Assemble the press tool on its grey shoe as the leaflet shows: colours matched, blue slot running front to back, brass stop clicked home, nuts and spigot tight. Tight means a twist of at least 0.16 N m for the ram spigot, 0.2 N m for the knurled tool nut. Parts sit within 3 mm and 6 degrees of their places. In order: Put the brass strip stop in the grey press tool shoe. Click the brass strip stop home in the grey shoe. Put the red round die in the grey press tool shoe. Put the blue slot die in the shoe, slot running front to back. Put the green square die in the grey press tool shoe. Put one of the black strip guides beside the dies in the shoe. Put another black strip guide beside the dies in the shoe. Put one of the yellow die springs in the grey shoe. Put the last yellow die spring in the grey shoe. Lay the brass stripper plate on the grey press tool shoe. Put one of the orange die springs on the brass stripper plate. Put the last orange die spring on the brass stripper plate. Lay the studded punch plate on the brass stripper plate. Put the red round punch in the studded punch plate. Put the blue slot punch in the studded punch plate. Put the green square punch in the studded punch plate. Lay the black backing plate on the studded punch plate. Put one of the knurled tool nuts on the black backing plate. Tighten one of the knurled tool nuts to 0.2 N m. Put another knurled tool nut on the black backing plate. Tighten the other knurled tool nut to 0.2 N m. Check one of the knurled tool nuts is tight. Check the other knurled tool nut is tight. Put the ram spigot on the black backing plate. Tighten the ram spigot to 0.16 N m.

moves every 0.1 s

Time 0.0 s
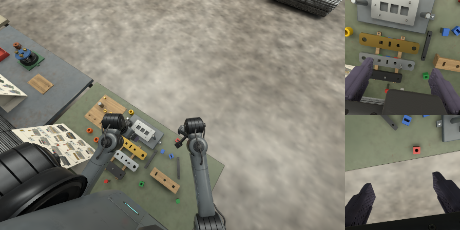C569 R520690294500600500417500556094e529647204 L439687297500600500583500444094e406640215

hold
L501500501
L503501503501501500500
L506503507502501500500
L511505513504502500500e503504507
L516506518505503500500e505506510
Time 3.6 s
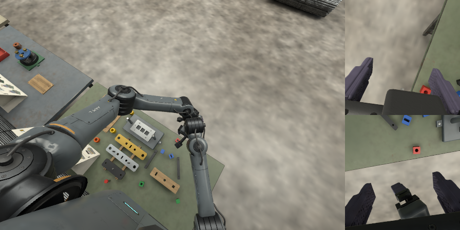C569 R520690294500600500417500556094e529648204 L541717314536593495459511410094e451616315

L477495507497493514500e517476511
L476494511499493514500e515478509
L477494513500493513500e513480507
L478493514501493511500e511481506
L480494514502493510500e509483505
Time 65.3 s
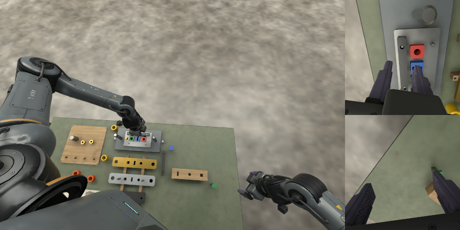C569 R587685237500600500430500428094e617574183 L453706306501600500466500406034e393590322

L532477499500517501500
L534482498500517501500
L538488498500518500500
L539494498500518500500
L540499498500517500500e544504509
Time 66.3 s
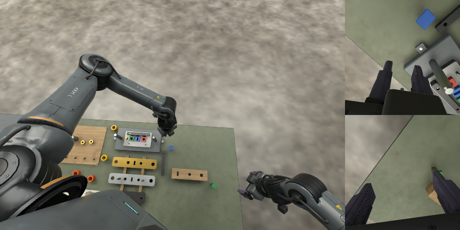C569 R587685237500600500430500428094e617574183 L493705304500600499415500447034e433595329

L537515498500517500500
L537511498501517500500
L533507498501515500500e535501492
L526503499500511500500e528498494
L514501500500506500500
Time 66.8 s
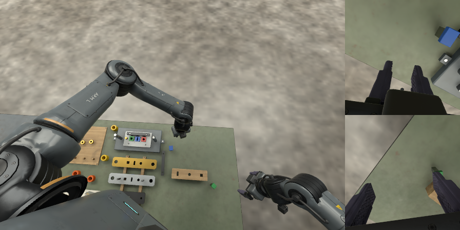C569 R587685237500600500430500428094e617574183 L511710303499600500404499472034e453598324

L504500500
hold
hold
B499500500
B492501504
B479502511
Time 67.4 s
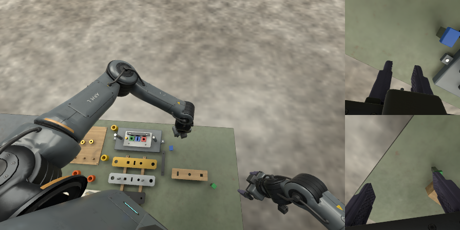C569 R587684237500600501430500428094e617574183 L511709303500600500404500472034e454598324

B465503518
B453503524
B445504528
B442504530
B443504530
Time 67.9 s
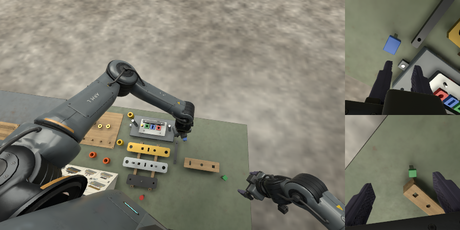C569 R587685237500600500430500428094e617574183 L511710303499600500404499472034e454597324

B448504528
B456504523
B468503517
B483501510
hold
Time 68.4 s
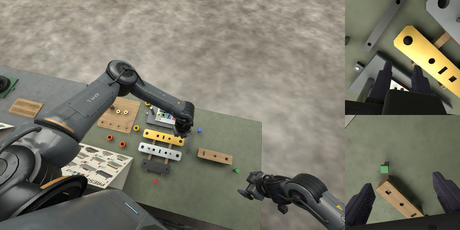C569 R586685237500600500430500428094e617574183 L510710303499600500404499472034e454597324

hold
hold
hold
hold
hold
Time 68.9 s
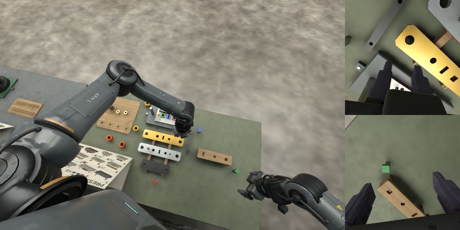C569 R587684237500600500430500428094e617574183 L511710303499600500404500472034e454597324

L509502496500506500500
L518505491500512500500
L522509489500515500500
L521512490500516500500
L520515490500517499500
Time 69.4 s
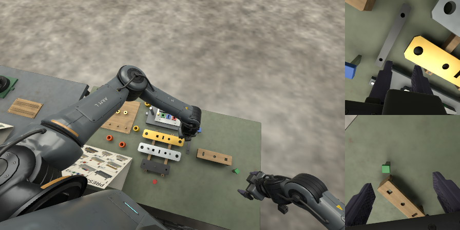C569 R587685237500600500430500428094e617574183 L519713299499600500400499493034e464599320

L519517490500517499500
L515518492500516500500
L512517495500513500500
L506511498500508500500
L501503499
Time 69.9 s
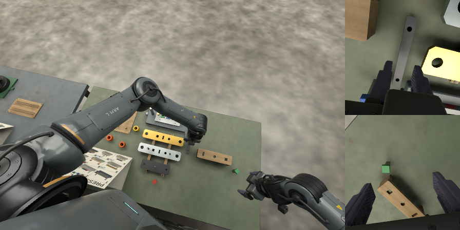C569 R587684237500600500430500428094e617574183 L527722295500600500402500519034e473604312

hold
hold
L500512498500500499500
L500523496500501499500
L499525495
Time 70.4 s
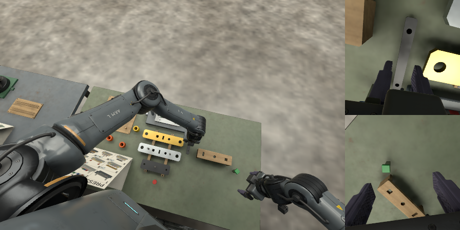C569 R587685237500600500430500428094e617574183 L526727295500600500402500520034e473607310

L500519497
L500511500
hold
hold
L499500500500500500466
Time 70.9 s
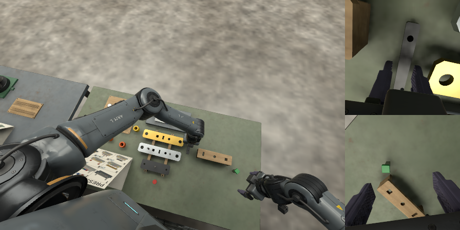C569 R587684237500600500430500428094e617574183 L527732294501600500402501520034e474610306

hold
hold
hold
hold
hold
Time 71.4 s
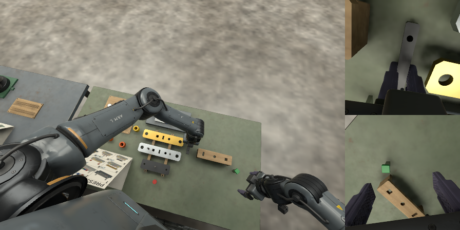C569 R587684237500600500430500428094e617574183 L526732294501600500402501520018e474610307

hold
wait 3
L500489500500495500500
L500478500500490500500e495487513
L498475503500485500500
L494477504500482500500
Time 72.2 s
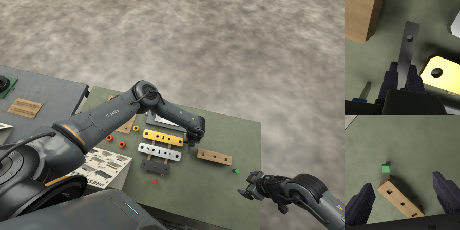C569 R587684237500600500430500428094e617574183 L525724294501600500400501502018e472607311

L487483504500481500500
L481488506500481500500
L478492508500481500500
L478493511500481500500
L478493514500481500500
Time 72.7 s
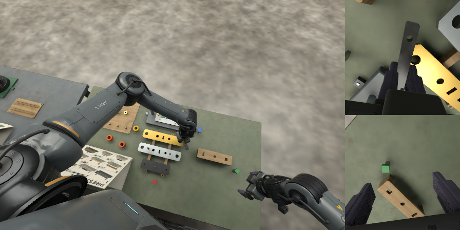C569 R587684237500600500430500428094e617574183 L515718299501600501406501466018e459605319

L480493516500481500500
L481495517500481500500
L482497519500482501500e480496507
L483497520499482500500e482495507
L484497522500481500500
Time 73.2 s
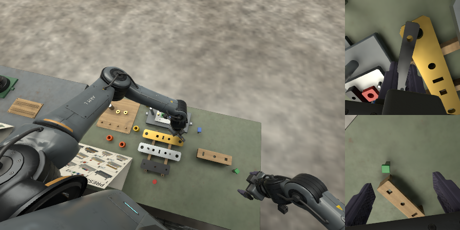C569 R587685237500600500430500428094e617574183 L505716309500600500424501435018e447604323

L484498522500481500500
L485499522500481500500
L485498523500481500500
L485497523500481500500
L485498522500481500500
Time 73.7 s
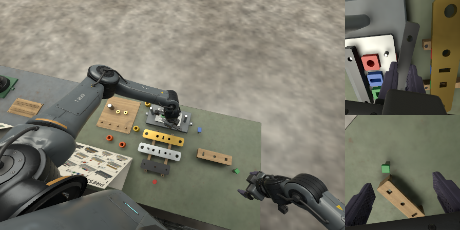C569 R587685237500600500430500428094e617574183 L496716321500600500452500412018e436603325

L484499521500482500500
L484500519500483500500
L486500517500485500500
L492500510500491500500
L498499504
